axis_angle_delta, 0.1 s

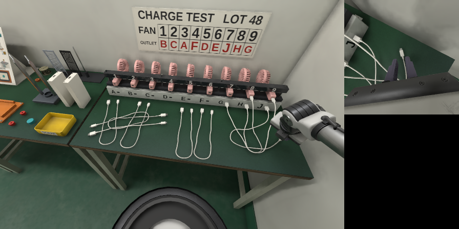R 568 -455 835, 26 -42 -87, -85 -52 -1, 21. Base. Camera 248 -3 1343, 66 -2 -75, -4 -100 0

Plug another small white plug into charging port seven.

position: 0.1 -0.3 -0.3; rotation: -0.01 -0.01 1.00 0.3
base: 0.0 0.0 0.0
